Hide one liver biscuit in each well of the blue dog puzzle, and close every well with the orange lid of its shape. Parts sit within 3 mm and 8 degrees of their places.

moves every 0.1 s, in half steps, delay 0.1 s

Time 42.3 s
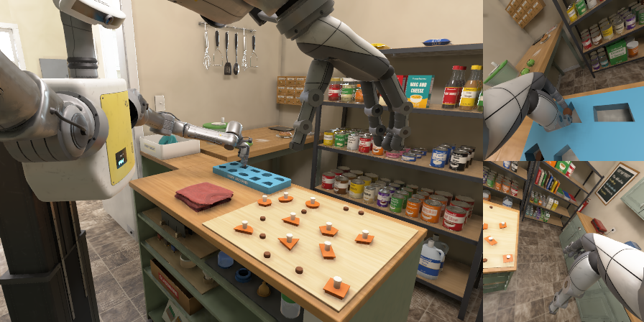C517 R533522343500600500599500510104t509490633i525612635m507613635r489613631e428472298 L504617625501600504466505406006t516467634i517435636m507453576r489455567e406557585

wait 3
L498496496
hold
hold
L498498499
hold
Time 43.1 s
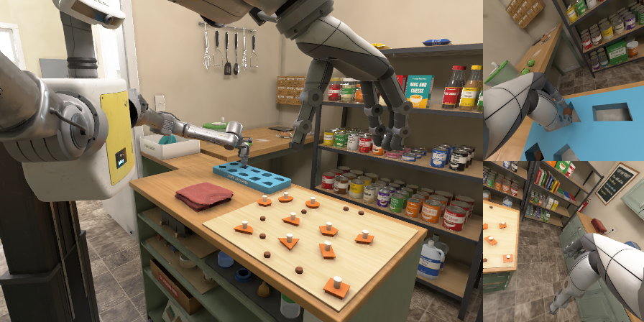C517 R532522343500600500599500510104t509490633i525612635m507613635r489613631e428472298 L504616624501600504466505406006t516467634i517435636m507453576r489455567e406557585

hold
L497504500498500499500
L496510499
hold
hold
hold
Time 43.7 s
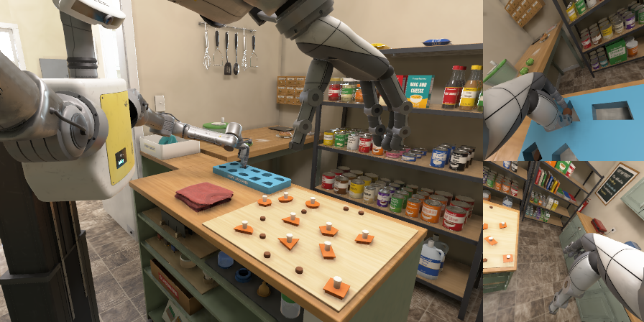C517 R532522343500600500599500510104t509490633i525612635m507613635r489613631e428472298 L504618624502600504466504406006t516466634i517435636m507453576r489455567e406557585

L498498499t501498500i500502500
L498496499t500501500i500501500
Li500499500
L498496499t500501500
L498494499t500501500i500498500
hold
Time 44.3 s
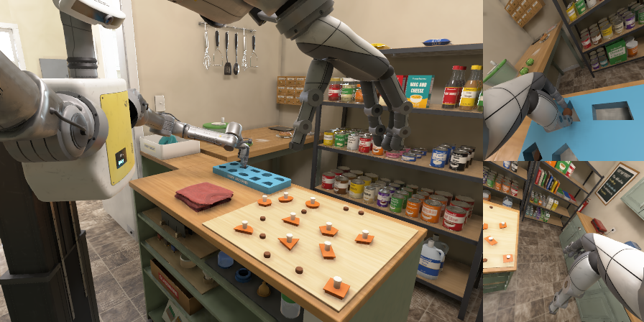C517 R532522343500600500599500510104t509490633i525612635m507613635r489613631e428472298 L504618624502600504466504406008t515468635i517434636m507453576r489455567e406557585

L498492499t500502500i500497500
L498490499i499496500m500500502r500501502
L498478499t500500499r500501503
L497464498t500499500i499499500m500500502r500501503
L496456499m500500502r500500503e498472509
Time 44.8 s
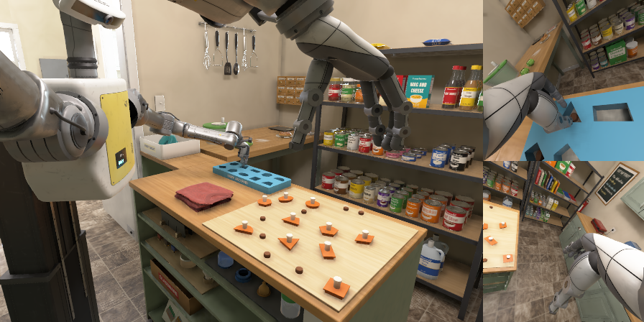C517 R532522343500600500599500510104t509490633i525612635m507613635r489613631e428472298 L504616624502600504465504406012t515470634i517430636m507453577r489456568e406556585

L497456500m500500502e498470509
L498464499m500500502
L498474499
hold
L498494499
